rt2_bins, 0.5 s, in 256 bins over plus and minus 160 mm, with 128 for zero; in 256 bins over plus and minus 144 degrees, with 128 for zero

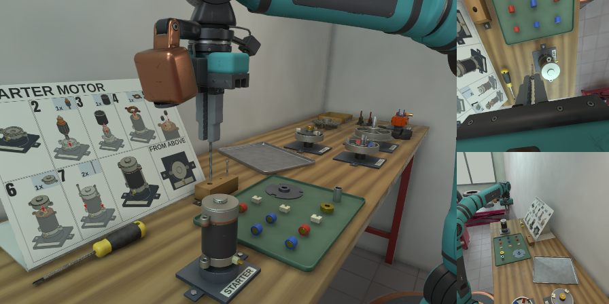R 588 380 222, 0 -1 -100, -97 23 0, 8. Camera 387 825 339, 34 -90 -29, -93 -36 3

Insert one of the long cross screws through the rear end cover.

0 113 173 112 128 128 127 240
